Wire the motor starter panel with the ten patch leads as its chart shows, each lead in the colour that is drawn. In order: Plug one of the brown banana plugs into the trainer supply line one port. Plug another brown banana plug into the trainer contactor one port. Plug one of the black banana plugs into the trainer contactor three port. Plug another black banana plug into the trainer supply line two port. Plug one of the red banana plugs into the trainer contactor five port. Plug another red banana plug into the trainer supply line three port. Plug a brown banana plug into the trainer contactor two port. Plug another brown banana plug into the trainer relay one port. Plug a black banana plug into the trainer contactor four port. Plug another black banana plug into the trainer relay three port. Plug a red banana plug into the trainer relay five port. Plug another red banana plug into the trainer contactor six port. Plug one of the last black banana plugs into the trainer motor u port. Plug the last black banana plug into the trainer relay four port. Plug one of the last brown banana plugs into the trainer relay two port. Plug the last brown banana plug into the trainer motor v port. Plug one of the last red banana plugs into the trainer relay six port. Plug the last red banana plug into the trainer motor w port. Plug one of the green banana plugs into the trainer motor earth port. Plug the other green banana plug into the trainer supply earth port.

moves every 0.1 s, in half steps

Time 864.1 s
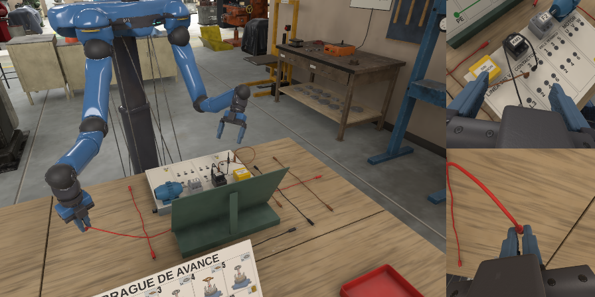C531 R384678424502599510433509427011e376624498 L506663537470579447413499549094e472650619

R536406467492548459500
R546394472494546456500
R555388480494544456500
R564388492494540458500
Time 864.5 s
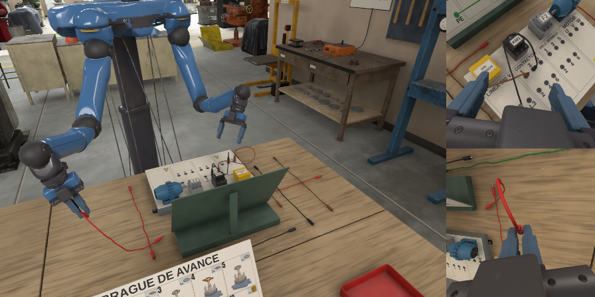C531 R394655417536593497417531453011e372622496 L506663537470579447413499549094e472650619

R571392509497534459500
R578398523500528463500
R581402535500522465500
R583408549503516468500
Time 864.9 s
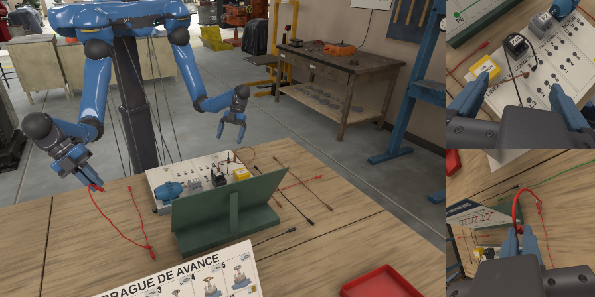C531 R410632422559580485420553472011e373626499 L506663537470579447413499549094e472650619

R581416558504514470500
R582424566507510473500
R582428574507508475500
R580436581510506476500
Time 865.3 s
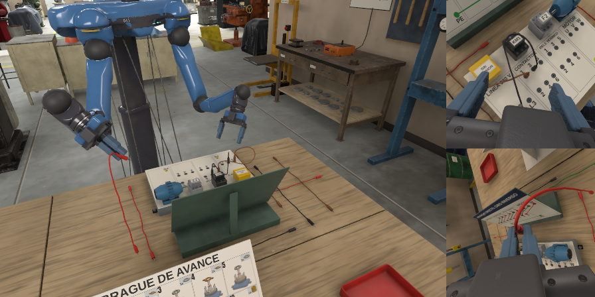C531 R428614436572567482431570481011e379630504 L506663537470579447413499549094e472650619

R578440584510504478500
R579444587511502482500
R579448592511500482500
R577452592514500483500
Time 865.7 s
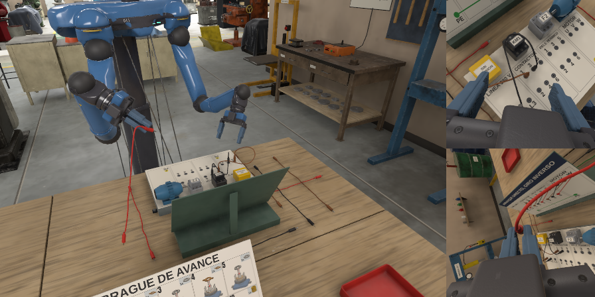C531 R445601455581557485442581490011e386633508 L506663537470579447413499549094e472650619

R575454595515500485500
R574456597515500487500
R572458598515500487500
R572458598515500487500
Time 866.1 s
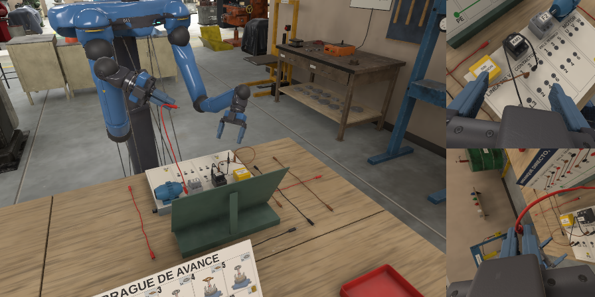C531 R462591477586550491450587500011e397634513 L506663537470579447413499549094e472650619

R574460597518500489500
R573460595518500489500
R575458595518500489500
R575458595518502491500
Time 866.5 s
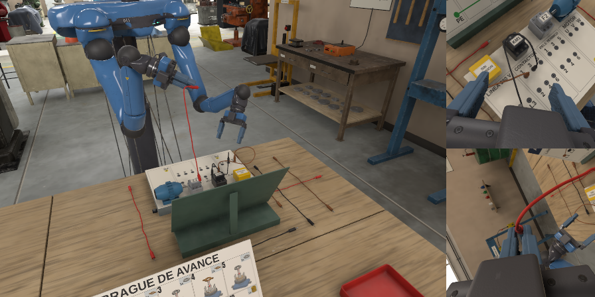C531 R479582498590543497458590512011e410633520 L506663537470579447413499549094e472650619

R569460586517502493500
R540476553509502495500
R511492518503500497500
hold
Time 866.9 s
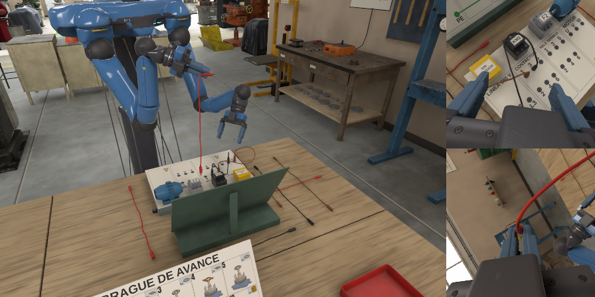C531 R489577511592540499461590520011e419631525 L506663537470579446413499549094e472650619

hold
hold
hold
hold
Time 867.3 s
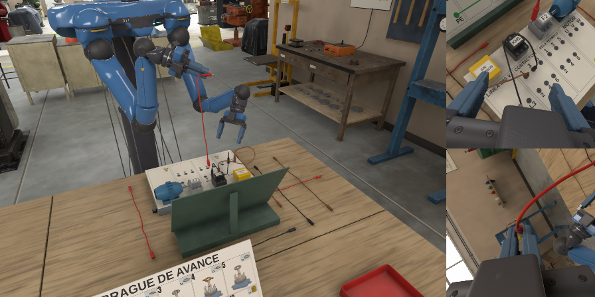C531 R488577510592539499462590520011e418631525 L506663536470579447413500549094e472650619

R534480540506502498500
R563464575513504496500
R566462583515504496500
R556466571513504496500
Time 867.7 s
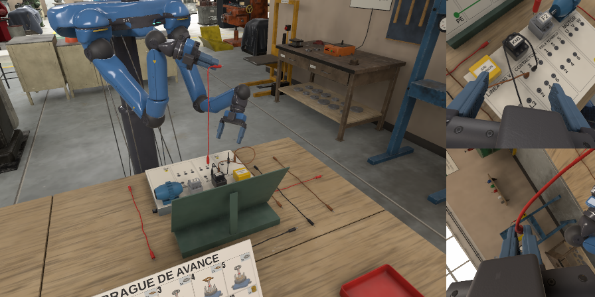C531 R499571522593538500464589528011e429627532 L506663537470579447413499549094e472650619

R543472556510504497500
R529480542505502496500
R512488521
R501496504502500499500
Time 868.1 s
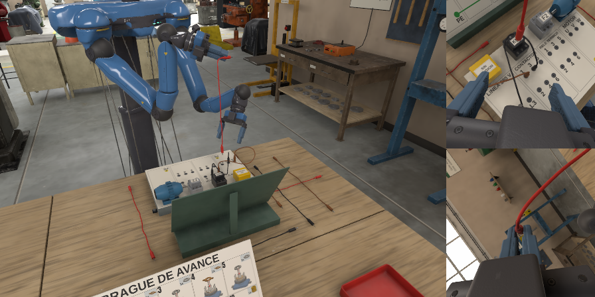C531 R506567532593536500466588533011e435624539 L506663537470579447413499549094e472650619

hold
hold
hold
hold
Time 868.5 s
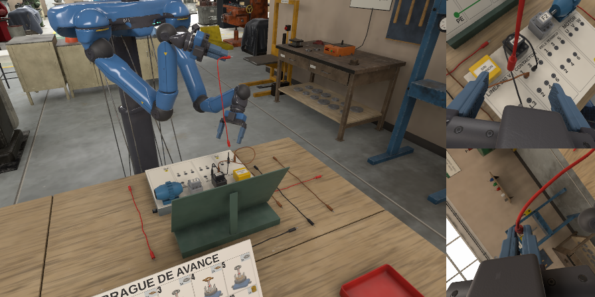C531 R506567531593536500466588534011e435623539 L506663537470579447413499549094e472650619

hold
hold
hold
hold
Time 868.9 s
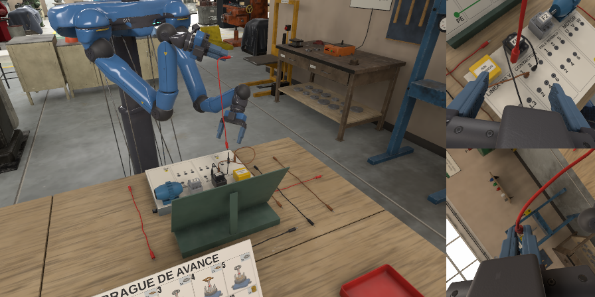C531 R506567532593536500466588534011e435623539 L506663537470579447413499549094e472650619

hold
hold
hold
hold
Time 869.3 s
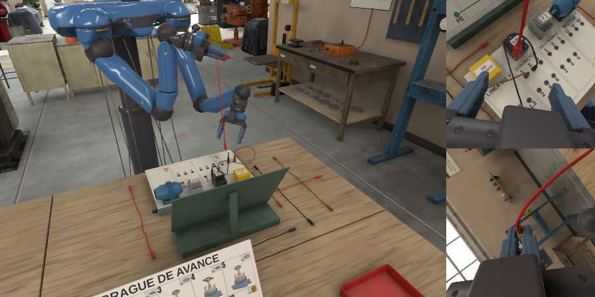C531 R506567532593536500466588534011e435623539 L506663537470579447413499549094e472650619

hold
hold
hold
hold
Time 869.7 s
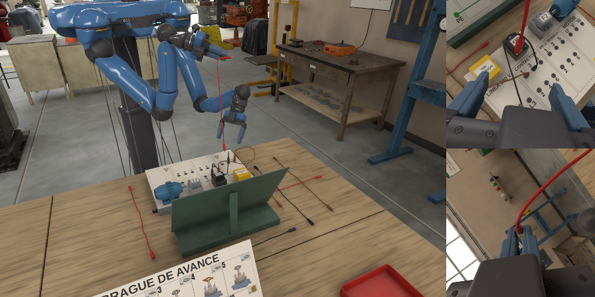C531 R506567531593536500466588534011e435623539 L506663537470579447413499549094e472650619

hold
hold
hold
hold
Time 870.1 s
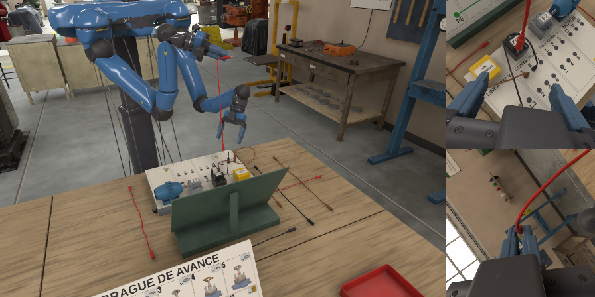C531 R506567532593536500466588534011e435623539 L506663537470579447413499549094e472650619

hold
hold
hold
hold
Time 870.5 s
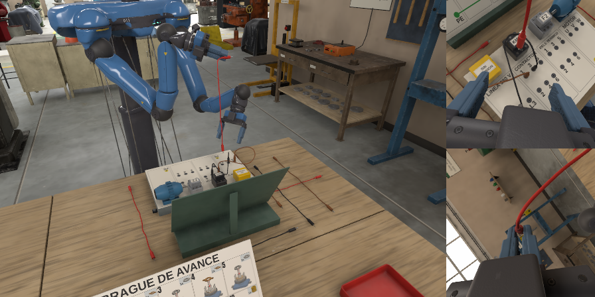C531 R506567532593536500466588534011e435623539 L506663537470579447413499549094e472650619

hold
hold
hold
hold
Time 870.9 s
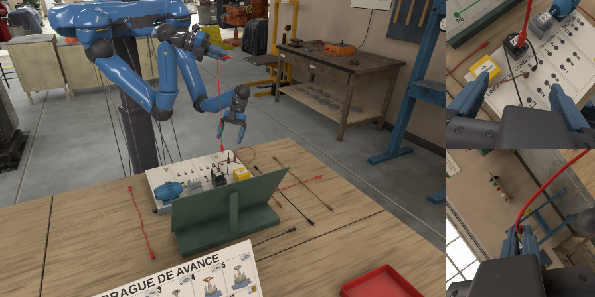C531 R506567532593536500466588534011e435623539 L506663537470579447413499549094e472650619

hold
hold
hold
hold
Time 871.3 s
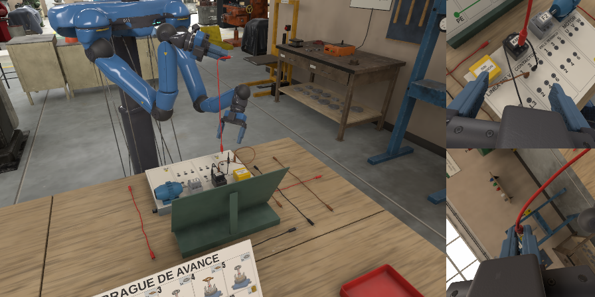C531 R506567532593536500466588534011e435623539 L506663537470579447413499549094e472650619

hold
hold
hold
hold
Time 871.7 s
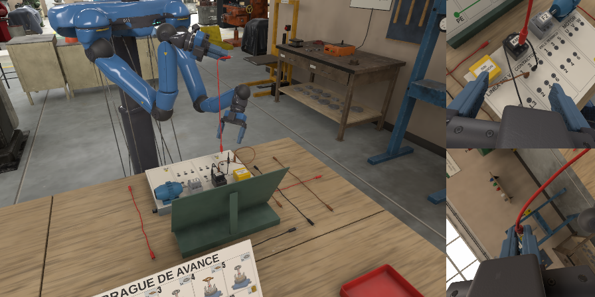C531 R506567532593536500466588534011e435623539 L506663537470579447413499549094e472650619

hold
hold
L494498485499500498460
L487498468499500496460
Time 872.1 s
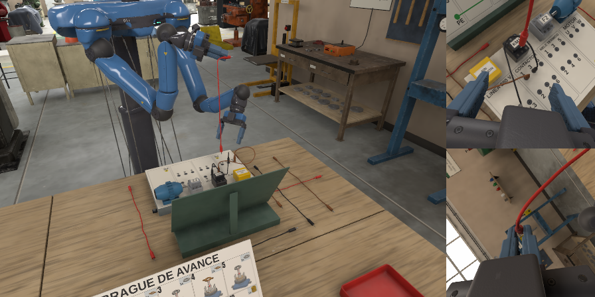C531 R506567532593536500466588534011e435623539 L505662534470579446413500549094e472649619

L479496450499500496460
L476496438497500497460
L475496441498500499472
L476498453
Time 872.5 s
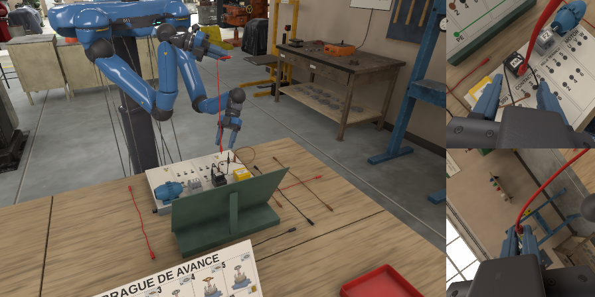C531 R506567531593536500466588534011e435623539 L500662522472579445413502549054e472647613

L482498466
L488498479
L493498490
hold
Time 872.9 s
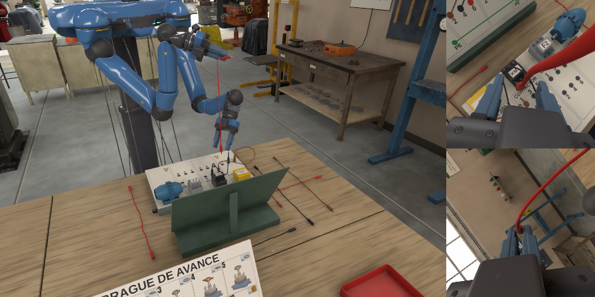C531 R506567532593536500466588534011e435623539 L497662518472579445413503549050e471646610

hold
hold
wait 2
L499500498496500499460
L499500496494500500460
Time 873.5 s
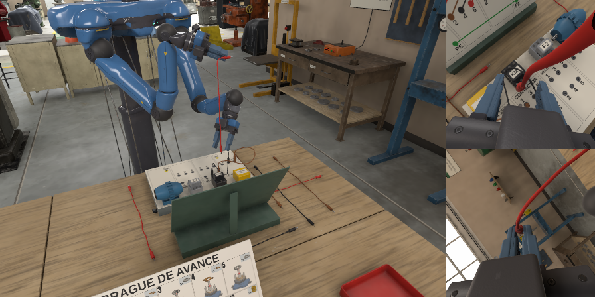C531 R506567531593536500466588534011e435623539 L497662517472578444413504549050e471647610

L499500496494500502460
L498500499498500501460
L498500501500500500466
hold
